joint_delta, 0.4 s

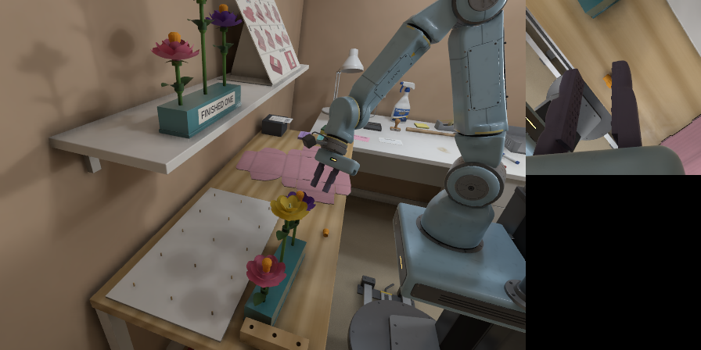R joints 22 16 31 135 47 26 68, 437 123 169, 22 48 -85, 90 -43 -1, 25. Torso joints 481. Base. Camera 390 753 535, 25 -83 -50, -95 -32 6

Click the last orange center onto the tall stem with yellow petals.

R642609560518518536217500
